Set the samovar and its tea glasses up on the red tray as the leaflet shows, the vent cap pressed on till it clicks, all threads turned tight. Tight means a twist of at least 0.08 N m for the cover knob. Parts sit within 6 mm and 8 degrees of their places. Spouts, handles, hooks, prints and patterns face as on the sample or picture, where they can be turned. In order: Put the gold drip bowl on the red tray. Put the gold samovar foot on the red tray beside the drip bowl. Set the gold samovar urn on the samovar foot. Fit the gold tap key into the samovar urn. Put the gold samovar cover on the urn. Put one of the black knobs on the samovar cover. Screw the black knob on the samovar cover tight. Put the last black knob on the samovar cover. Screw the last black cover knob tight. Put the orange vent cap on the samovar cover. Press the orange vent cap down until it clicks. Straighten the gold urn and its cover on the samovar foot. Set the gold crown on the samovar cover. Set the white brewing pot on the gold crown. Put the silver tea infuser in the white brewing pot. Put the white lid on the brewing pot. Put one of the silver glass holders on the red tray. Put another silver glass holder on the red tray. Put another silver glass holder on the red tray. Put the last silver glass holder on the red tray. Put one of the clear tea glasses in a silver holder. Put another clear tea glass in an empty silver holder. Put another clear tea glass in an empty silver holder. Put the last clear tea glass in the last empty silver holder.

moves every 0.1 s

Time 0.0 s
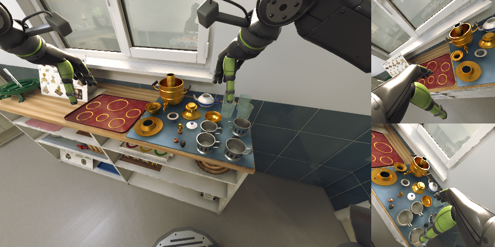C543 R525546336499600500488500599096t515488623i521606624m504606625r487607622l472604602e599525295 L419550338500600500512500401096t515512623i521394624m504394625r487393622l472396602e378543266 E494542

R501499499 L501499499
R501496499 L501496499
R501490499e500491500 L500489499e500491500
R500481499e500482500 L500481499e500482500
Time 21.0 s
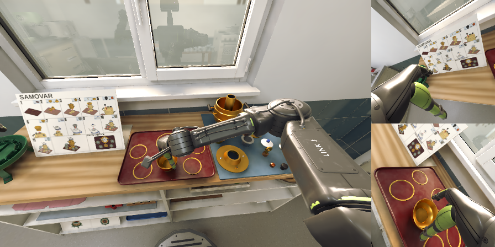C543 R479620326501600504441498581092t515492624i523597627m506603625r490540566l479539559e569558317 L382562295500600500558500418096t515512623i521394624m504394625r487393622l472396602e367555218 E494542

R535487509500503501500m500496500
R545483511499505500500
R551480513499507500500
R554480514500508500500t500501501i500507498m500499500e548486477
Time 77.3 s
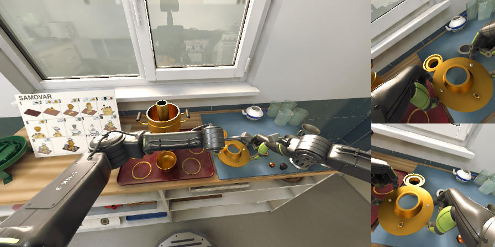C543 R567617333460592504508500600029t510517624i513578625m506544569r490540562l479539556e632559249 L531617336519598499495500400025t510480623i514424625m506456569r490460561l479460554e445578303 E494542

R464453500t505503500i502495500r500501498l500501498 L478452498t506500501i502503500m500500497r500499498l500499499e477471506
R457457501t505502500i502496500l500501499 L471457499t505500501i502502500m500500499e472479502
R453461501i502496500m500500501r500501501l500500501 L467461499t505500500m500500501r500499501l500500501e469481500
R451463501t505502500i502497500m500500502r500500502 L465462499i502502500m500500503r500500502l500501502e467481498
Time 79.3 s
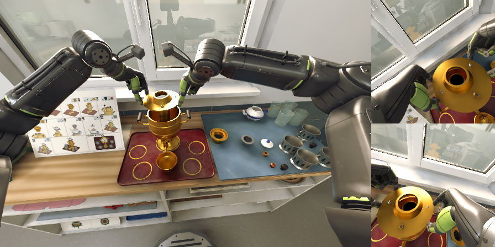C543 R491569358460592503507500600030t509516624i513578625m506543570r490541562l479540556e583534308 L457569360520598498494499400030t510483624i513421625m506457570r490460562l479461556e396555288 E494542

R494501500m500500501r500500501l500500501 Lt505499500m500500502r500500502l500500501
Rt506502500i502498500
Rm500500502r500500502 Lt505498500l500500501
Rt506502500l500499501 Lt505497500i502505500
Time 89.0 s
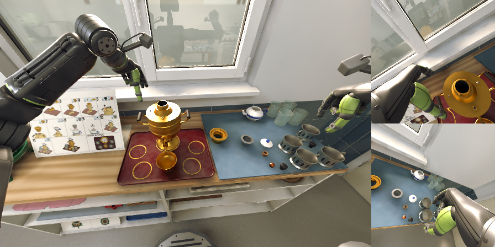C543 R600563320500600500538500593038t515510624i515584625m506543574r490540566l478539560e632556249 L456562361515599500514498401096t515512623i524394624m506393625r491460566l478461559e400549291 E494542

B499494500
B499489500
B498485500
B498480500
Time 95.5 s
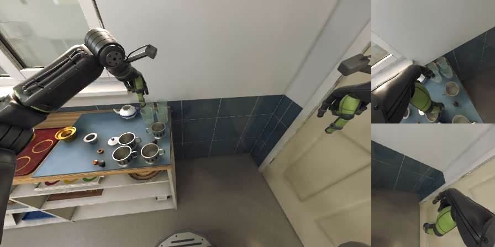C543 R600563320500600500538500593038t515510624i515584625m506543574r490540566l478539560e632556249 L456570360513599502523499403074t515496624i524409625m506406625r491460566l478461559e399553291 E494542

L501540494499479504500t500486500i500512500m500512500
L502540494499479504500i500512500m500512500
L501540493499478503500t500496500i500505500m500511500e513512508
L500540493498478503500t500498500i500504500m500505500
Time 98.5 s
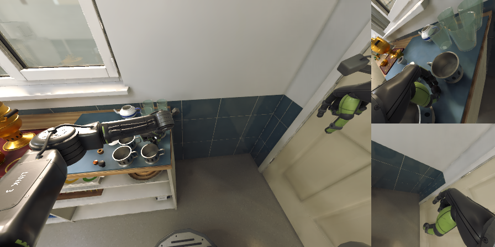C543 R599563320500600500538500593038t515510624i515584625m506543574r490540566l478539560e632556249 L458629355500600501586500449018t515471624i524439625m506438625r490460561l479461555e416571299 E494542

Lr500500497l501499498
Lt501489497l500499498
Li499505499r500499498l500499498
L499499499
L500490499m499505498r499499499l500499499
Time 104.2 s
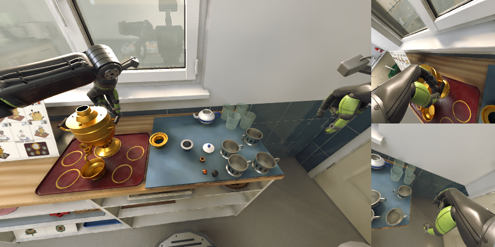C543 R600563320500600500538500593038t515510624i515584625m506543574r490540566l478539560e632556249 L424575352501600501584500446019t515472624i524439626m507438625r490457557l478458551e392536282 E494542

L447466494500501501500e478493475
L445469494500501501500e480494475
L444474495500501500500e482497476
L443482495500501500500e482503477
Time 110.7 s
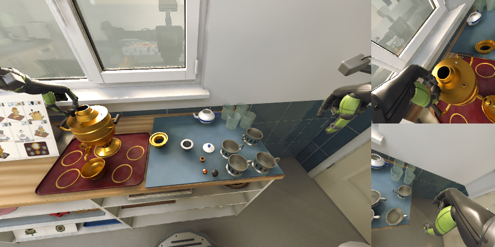C543 R600563320500600500538500593038t515510624i515584625m506543574r490540566l478539560e633556249 L384576349500600500463500407019t516471624i524438625m506437625r490457557l478458552e372549255 E494542

L498501496500494500500t500502500i500498500m500498500
L499500498500487500500t500504500i500496500m500496500
L499500499500473500500
L500499499500460500500t500501500e498492492
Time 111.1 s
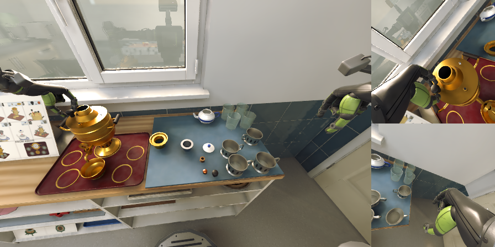C543 R600563320500600500538500593038t515510624i515584625m506543574r490540566l478539560e633556249 L383577348500600500484500401026t515475624i524435625m507434625r490457557l478458552e370549252 E494542

L501499499500453501500
L501498500500450501500
L502499501500448500500
L501499501500446500500
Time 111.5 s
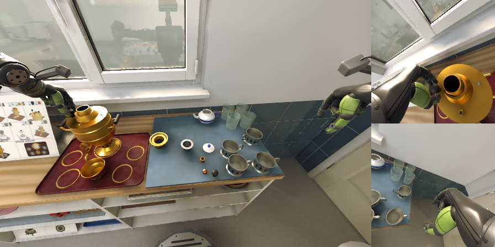C543 R600563320500600500538500593038t515510624i515584625m506543574r490540566l478539560e633556249 L384577348500600500553500415026t515475624i524434625m507433625r490457557l478458552e372545256 E494542

L500499500501452500500i499498500m500498500r500500503l501502503e517488530
L500499500500472501500r500500504l500501503
Lm500499500r500502505l500502505
L500499499500499500500r500501503l500500503
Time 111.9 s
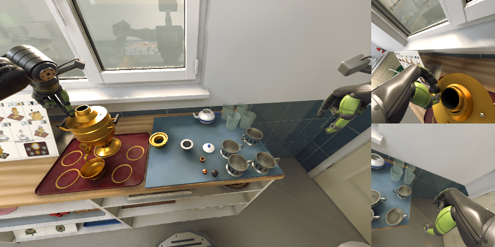C543 R600563320500600500538500593038t515510624i515584625m506543574r490540566l478539560e632556249 L384577348499600500585500447028t515475624i523432625m507431625r490458561l478460555e377542264 E494542

Lr500500502l500500503
Lr500500502l501500502
L500500499r500500502
hold
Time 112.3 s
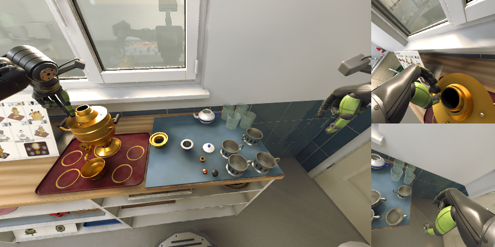C543 R600563320500600500538500593038t515510624i515584625m506543574r490540566l478539560e633556249 L384577348500600500585500447028t515475624i523432625m507432625r490459564l478460558e377542264 E494542

Lr500501501l500500501
Lr500501501
Ll500501501
Lr500500501
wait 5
L499499500500501499500t500496500i500505500m500505500
L499498500500502499500
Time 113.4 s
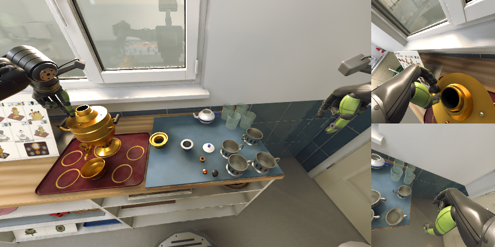C543 R600563320500600500538500593038t515510624i515584625m506543574r490540566l478539560e633556249 L384577348500600500584500446026t515474624i523433625m507433625r490459566l478461560e377542264 E494542

L499499499500503500500t500496500i500505500m500505500
L500499499500506500500t499500500i500501500m500501500
L500499499500517500500t500492498i500504499m499505498r500500499l501499499
L500499499500529500500t501484495i499508497m499508496r500500497l501500497
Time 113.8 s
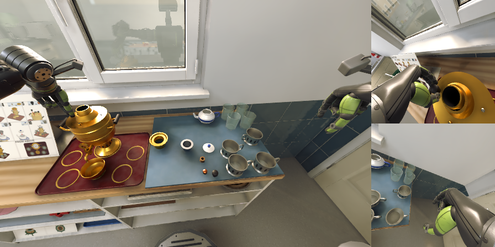C543 R600563320500600500538500593038t515510624i515584625m506543574r490540566l478539560e633556249 L384577348500600500577500436020t516471624i524437626m506436626r490459566l478461560e375543261 E494542

L499499498500541500500t501483495i499508497m500509496l501500497
L499499498500549499500i499508498r500500497l501500497e488508475
L499498499500551499500t500485496m500508497r500500497l501499497
L499498499501550500500t500486496i499507498
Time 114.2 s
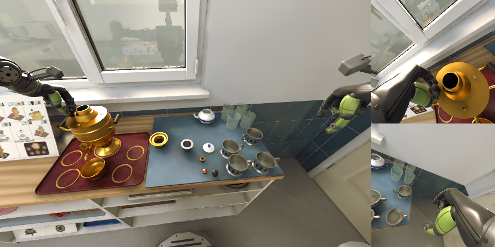C543 R600563320500600500538500593038t515510624i515584625m506543574r490540566l478539560e633556249 L384577348500600499520499402018t516470624i524438625m506437625r490460562l479461556e371546253 E494542

L499499499501545500500t500487496m499507498r500500497l500500498
L499499499500539499500t500488497i499506498m500506498l500500498
L500498500500527499500t500490497i499505498r500499497l500500498
Lt500491498m500505498l500499498
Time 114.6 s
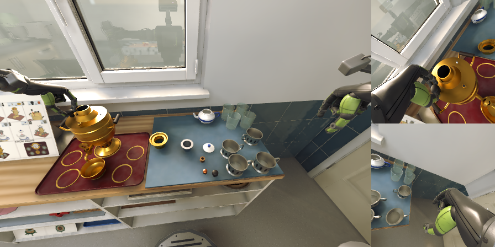C543 R600563320500600500538500593038t515510624i515584625m506543574r490540566l478539560e633556249 L384577348500600499465499406018t516470624i524438625m506437625r490460559l479460553e371549255 E494542

Li499504499r500499498
Lt499491498r500499498l500499499
Ll500499499
Lr499499499
Lt500494498i499503499m500503499
L501499498t500498500i500501500m500501500r500500501
L501499498501498500500t500501500i500499500m500499500r501501500
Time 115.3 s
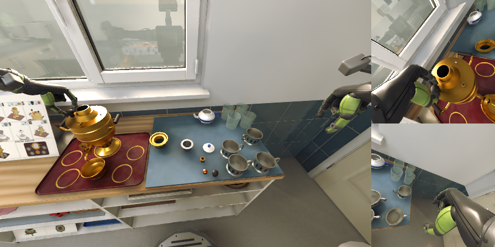C543 R600563320500600500538500593038t515510624i515584625m506543574r490540566l478539560e633556249 L384577348500600499463500407019t516471624i524437625m506436626r490458556l478458551e371549255 E494542

L501499498501493500500t500503500i500496500m500497500
L500499499500486500500t500504500i500496500m500496500
L500499499500472501500t500503500e498493493
L501499499500459501500t500501500i500498500r500500502l500501502
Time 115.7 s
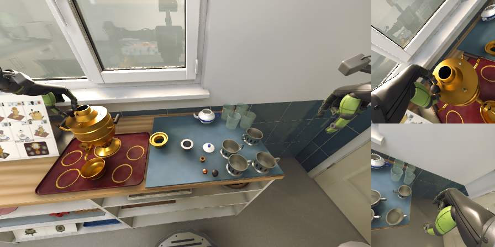C543 R600563320500600500538500593038t515510624i515584625m506543574r490540566l478539560e633556249 L384577348500600500486499401027t516475624i524433625m506432626r491459556l478458551e371548252 E494542

L501498499500453500500r499501504l501503503
L501499500500451500500i500499500l501502505
L501500501500448500500r500501506l500501503
L501499501500444500500l500500502
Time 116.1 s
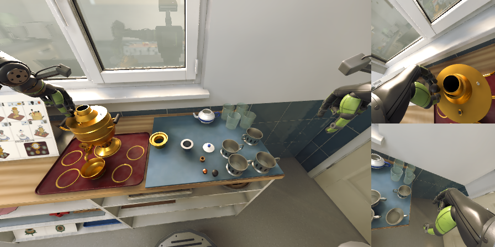C543 R600563320500600500538500593038t515510624i515584625m506543574r490540566l478539560e633556249 L384577348500600499555500416028t516475624i524432625m506432626r490460561l479461555e373544256 E494542

L500498500500453500500r500499503l500500502e517487529
L500499500500475501500r500500502
Ll500500502
hold
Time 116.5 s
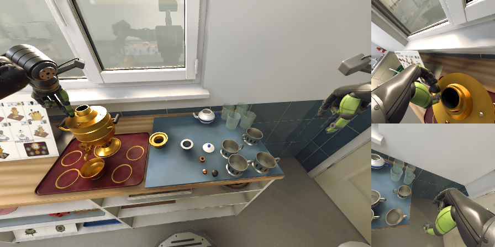C543 R600563320500600500538500593038t515510624i515584625m506543574r490540566l478539560e632556249 L384576348500600500585500447028t515474624i524432625m506432626r490460565l478461558e377541264 E494542

Lr500500501l501500502
Lt500495500i500505500m500506499
L500500499500501499500
L500500499500502499500t500495500i500505500m500502500
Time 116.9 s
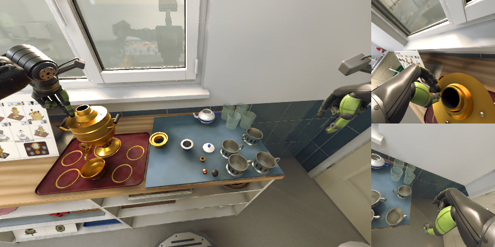C543 R600563320500600500538500593038t515510624i515584625m506543574r490540566l478539560e633556249 L384577348500600500585500447021t515471624i524435626m506435625r490460566l479461559e377541264 E494542

L500500499500504500500t500497499i499501499m500501499
L500500499500510500500t500491497i499503498m500504498r500500497l500500498
L499500499500522500500i499504498m500505498
L499499499500535499500t500491497r500500497l501500497
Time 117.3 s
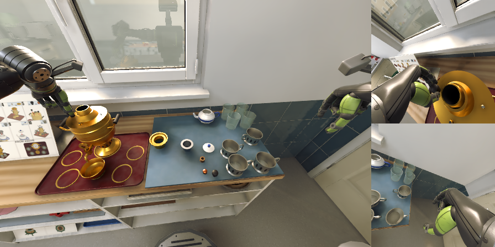C543 R600563320500600500538500593038t515510624i515584625m506543574r490540566l478539560e633556249 L384577348500600499574500433019t516469624i523436625m506436625r490460564l479461558e375543261 E494542

L499499499500545499500t500490497i499505499m500505498r500500497
L499499499501550499500t500486495i499507498m500507497r500500497l501499497e489509478
L499499499501550500500t500484495i499508498m500508497r500500497
L499499499501547500500t500483495i499509498r500500497l500500498
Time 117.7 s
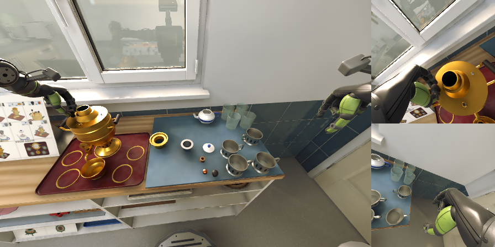C543 R600563320500600500538500593038t515510624i515584625m506543574r490540566l478539560e633556249 L384577348500600499514499401018t516469623i523436625m506436624r491460560l480460555e371547252 E494542

L499499500500542499500t500482494i499510497m500510496r500500497l500500498
L499499500500536500500m500510497r499499498l500500498
L500499500501523500500t500484495i499509498m500509497r499499498l500499498
hold
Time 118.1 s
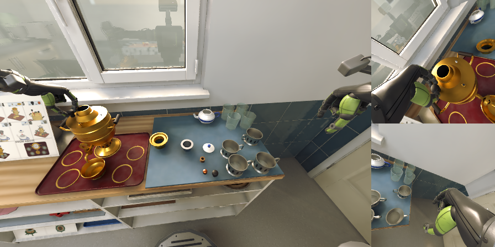C543 R600563320500600500538500593038t515510624i515584625m506543574r490540566l478539560e633556249 L384577348500600500464500407017t516469624i524437625m506436625r490460558l479460552e371549254 E494542

Lt500488497i499505499m499506498r500499499l500499499
Lt500489497r500498499
Lt500491497i499504498m500505498l500499499
L500499499
Lt500492498i499504499r500499499
Lt500490497
Lt500488497i499506499m500506498
hold
Li499505498
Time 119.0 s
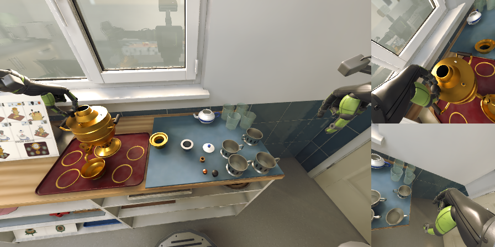C543 R600563320500600500538500593038t515510624i515584625m506543574r490540566l478539560e633556249 L384577348500600500463500407018t516469624i524437625m506436625r490457555l478458550e371549254 E494542

Lt500490497
Lt500493498i499503499m500504499
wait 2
Lt500496499i500502499m500503499
L500499499500498500500t500499500i500501500m500501500
L500499499500493500500t500502500i500498500m500498500
L500499499500487500500t500503500i500497500m500497500
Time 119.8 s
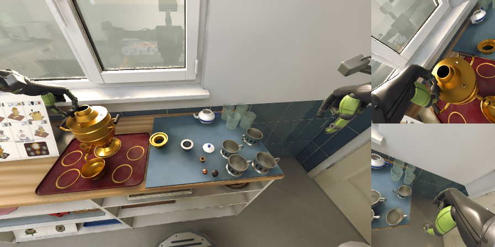C543 R600563320500600500538500593038t515510624i515584625m506543574r490540566l478539560e633556249 L384577348500600500469500405022t515471624i524435625m506434625r490457555l478458550e371549254 E494542

L500499499500473501500e498493493
L500499499499460501500
L501498499500453500500t500501500m500499500r500501502l500501501
L501498500501450500500
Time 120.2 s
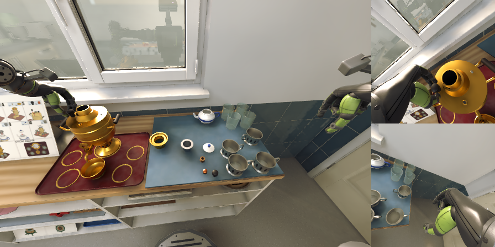C543 R600563320500600500538500593038t515510624i515584625m506543574r490540566l478539560e633556249 L384577348500600499528499404026t515473624i524433625m506432625r490458556l478459551e371546252 E494542

L501499501501448500500l500500501
L501499501500446500500e516486530
L501499500500452500500r500500502l500500501
L501498500500473501500t500501500i500499500r500501504l501503503
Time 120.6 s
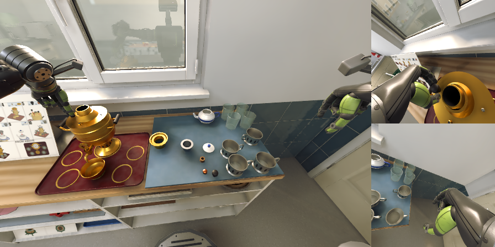C543 R600563320500600500538500593038t515510624i515584625m506543574r490540566l478539560e633556249 L384577348500600500583500445026t515474624i524433625m506432625r490458558l478459552e376542262 E494542

L500500499500491500500l501502505
Ll501501503
L499499499500500500500r500500502l500500502
Lt500496500i500504500m500505500r500501505l500500504
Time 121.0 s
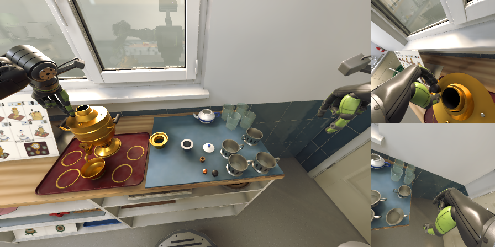C543 R600563320500600500538500593038t515510624i515584625m506543574r490540566l478539560e633556249 L384577348500600500585500447027t515474624i524432625m506432625r490459562l479461556e377541264 E494542

L500499499499501500500
L500500499499502500500i500504500
L500500499500504500500t500499500i499500500
L500500499500509500500t500493498i499503499m500504498r500499498l500500499
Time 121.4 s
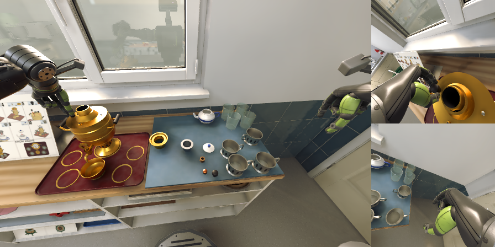C543 R600563320500600500538500593038t515510624i515584625m506543574r490540566l478539560e633556249 L384577348500600499582500443021t515471624i523435625m506436626r490460566l478461560e377541264 E494542

L499499499500521499500t501487496i499506498m500507497r500500497l501500497
L499499499500533499500t501487496i499507498
L499499498500544499500t501487496i499507498m499508497r500500497l501499497e486509473
L499499498500550500500t500485496i499508498m499509497r500500497
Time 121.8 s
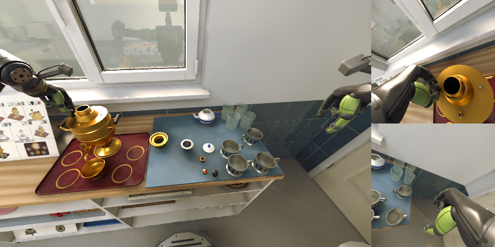C543 R600563320500600500538500593038t515510624i515584625m506543574r490540566l478539560e633556249 L384577348500600498542499409018t516469623i523436625m506437625r491460562l479461556e372545256 E494542

L499499499501550500500t501483494i499510497r500500497l500500498
L499499499501548499500t500483495r500500497l500500498
L499499499500543499500t500484495i499508498m500508497l500500498
L500499500500536500500t500486496r500499497l500499498
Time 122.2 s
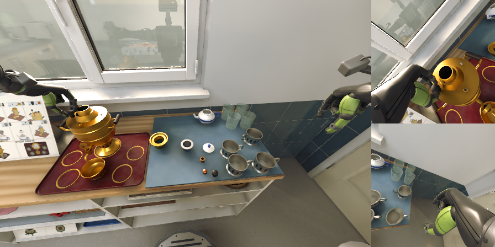C543 R600563320500600500538500593038t515510624i515584625m506543574r490540566l478539560e633556249 L383577348500600499483499401018t516469624i524436625m506437625r491460559l479460554e371548253 E494542

L500499500501523500500t500487496i499507498m500507497l500499498e503498508
L500499499501510500500t499489497i499506499m500506498r499499498l500499498
L500499499t499493498i500503499m500503499r499499499
Ll500499499
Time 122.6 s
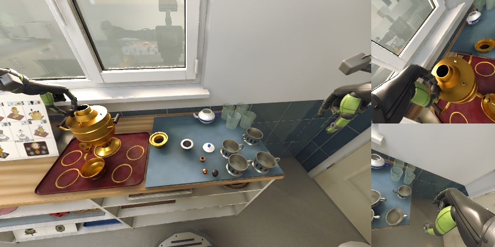C543 R600562320500600500538500593038t515510624i515584625m506543574r490540566l478539560e633556249 L383576348500600500462500407019t515470624i524436625m506437625r490459557l478459551e371547254 E494542

Lt499494499
L500499499500499500500t500497500i500501500m500501500
L500500499499498500500t500501500i500499500m500499500l500501500
L500500499499494499500t500502500i500497500m500497500
L500500500500489500500t500503500i499497500m500497500
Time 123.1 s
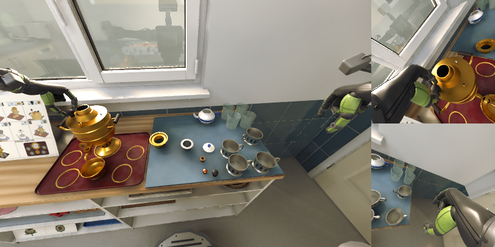C543 R600562320500600500538500593038t515510624i515584625m506543574r490540566l478539560e633556249 L383577348500600499467499406022t515472624i524434625m506435626r490458557l478459551e371547254 E494542

L500499499500476500500
L501499499500461500500i500499500
L501499499500453500500t500501500m500498500r500500502l501500501
L501498500500451500500t500501500r500501506l501501505
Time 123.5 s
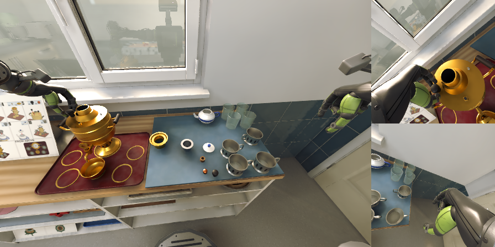C543 R600562320500600500538500593038t515510624i515584625m506543574r490540566l478539560e633556249 L384577348500600499516499401026t515473624i524432625m506433626r490458557l478459551e371546252 E494542

L501499501500449500500e509488518
L501499501500446501500t500501500
L501499500500449501500r500500502l500500502
L501499500500468501500r500500502
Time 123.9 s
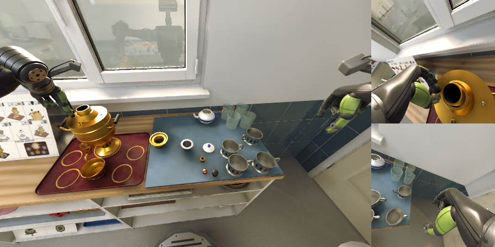C543 R600563320500600500538500593038t515510624i515584625m506543574r490540566l478539560e633556249 L384577348501600500579499439028t515474624i524432625m506431626r490459563l478460556e376542262 E494542

L501499499500488500500r500500502l500500502
Lr500500502
Lr500500502l500500502
Ll501500501
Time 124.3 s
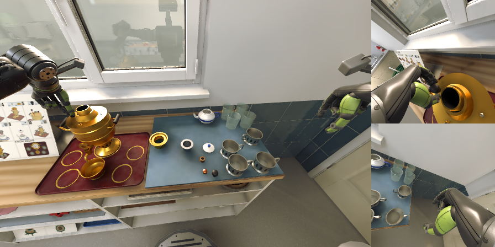C543 R600563320500600500538500593038t515510624i515584625m506543574r490540566l478539560e633556249 L384577348501600500586500448028t515474624i524432625m506431626r490459565l478461559e377541264 E494542

Lt500499500m500502499
L500500500500501500500t500495500i500504500m500506499
L500500500500502501500m500505500
L499500500500503501500t500496500i500504500m500501500
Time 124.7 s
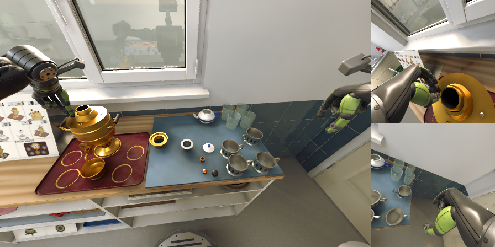C543 R600563320500600500538500593038t515510624i515584625m506543574r490540566l478539560e633556249 L384577348500600500584500446021t515471624i524435625m506435626r490459566l479460559e377541264 E494542

L500499499500504500500t500497499i500501500m500501499
L500499499500512500500t501489497i499503499m500505498r500500497l500500498
L499499499500524500500t501487496i499505498m500507497e490502482
L499499499500537499500t501489497m500506498r500500497l501500497
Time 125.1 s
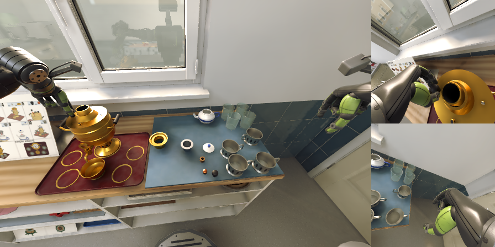C543 R600563320500600500538500593038t515510624i515584625m506543574r490540566l478539560e633556249 L384577348500600499568500426019t516469624i524436625m506436625r490459563l479460557e375542260 E494542

L499499499500547499500t500488497i499506499m500507498r500500497
L499499499500551500500t500486495i499507498m500508497l501499498
L498499499500550500500t500484495i499508498m500509497r500500497l500500498
L499499499501546499500l500500498
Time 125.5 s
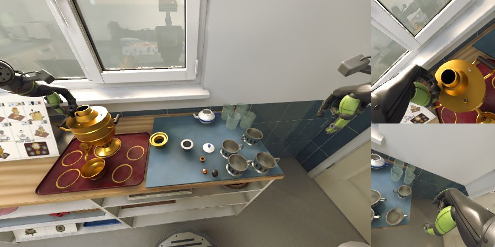C543 R600563320500600500538500593038t515510624i515584625m506543574r490540566l478539560e633556249 L384577348499600499502499400018t516469624i524436625m506436625r490460560l479460554e371547252 E494542

L499499500501541499500t500485495i499507498m500508497r500499497l500500498
L499499500501534500500t500486496l500499498e503499509
L500499500500519500500i499506498m499507497r500499498l500499498
L500499499500507500500t500487496r500499498
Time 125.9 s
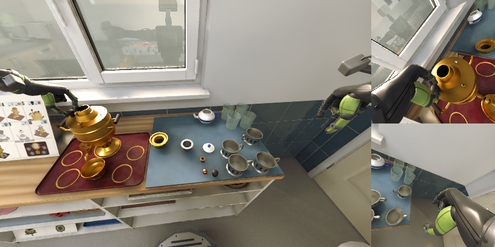C543 R600563320500600500538500593038t515510624i515584625m506543574r490540566l478539560e633556249 L384577348500600500463500407018t516469624i524437625m506436625r490459558l479459552e371547254 E494542

Lt499492498i499503499m500504499l500499499
L500499499
L500499499500499500500t499494498i500503499m500503499
Lt500498500i500501500m500501500
